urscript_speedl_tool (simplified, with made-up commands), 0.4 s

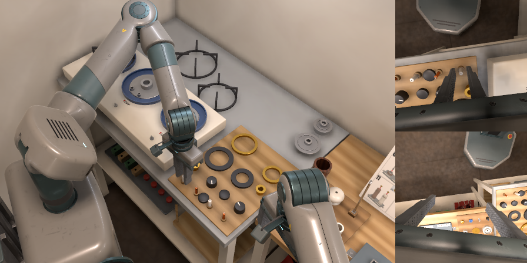R 175 861 377, 0 100 0, -44 0 90, 128. L -45 1096 738, 0 100 0, -68 0 73, 28. Base. Camera 1135, 0 77 64, 100 0 0

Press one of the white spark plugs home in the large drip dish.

right: speedl(in_tool([0.000, 0.000, 0.000, 0.00, 0.00, 0.00]), a=5)
right: rq_move(0)
left: speedl(in_tool([0.000, 0.000, 0.000, 0.00, 0.00, 0.00]), a=5)
left: rq_move(200)
set_base([0.000, 0.000, 0.000])
